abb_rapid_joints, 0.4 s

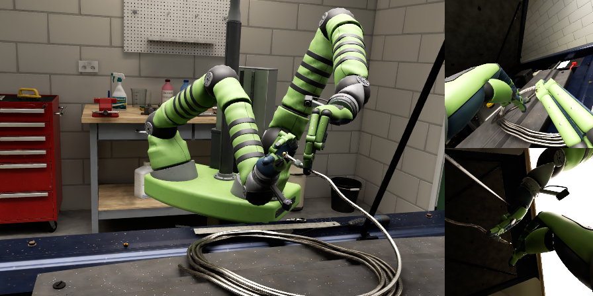R joints -72 75 -20 84 25 -96 -53, 541 409 180, 94 18 29, -34 44 83, 12, tips 16 18 147, 15 56 143, 6 34 80. L joints 15 -11 -16 124 -86 -22 60, 545 482 166, 54 -8 -84, -84 -9 -54, 0, tips 14 -32 146, 14 -50 144, 6 -36 66. Torso joints 438. Camera 1301 707 368, -86 -47 -22, -49 87 5
T_ROB_R: MoveAbsJ [-72.1,74.6,-20.2,83.8,24.8,-95.8,-52.6], vmax, fine, tool0;
T_ROB_R: g_MoveTo 12.4;
T_ROB_R: Set_thumb [16.1,17.7,146.8];
T_ROB_R: Set_index [15.2,56.2,143.0];
T_ROB_R: Set_middle [6.1,34.1,80.0];
T_ROB_L: MoveAbsJ [15.0,-10.7,-16.2,123.7,-86.2,-21.8,59.9], vmax, fine, tool0;
T_ROB_L: g_MoveTo 0.0;
T_ROB_L: Set_thumb [14.2,-32.1,146.2];
T_ROB_L: Set_index [14.1,-50.2,143.9];
T_ROB_L: Set_middle [6.4,-36.4,65.7];
Set_torso [437.8];

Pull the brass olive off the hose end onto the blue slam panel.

T_ROB_R: g_MoveTo 2.5;
T_ROB_R: Set_thumb [15.5,24.4,145.7];
T_ROB_R: Set_index [15.2,55.1,143.4];
T_ROB_R: Set_middle [7.1,33.3,80.2];
T_ROB_L: MoveAbsJ [15.0,-10.7,-16.2,123.7,-86.4,-21.7,60.1], vmax, fine, tool0;
T_ROB_L: g_MoveTo 0.4;
T_ROB_L: Set_thumb [15.6,-47.4,145.2];
T_ROB_L: Set_index [16.5,-35.9,137.6];
T_ROB_L: Set_middle [7.2,-36.7,65.4];
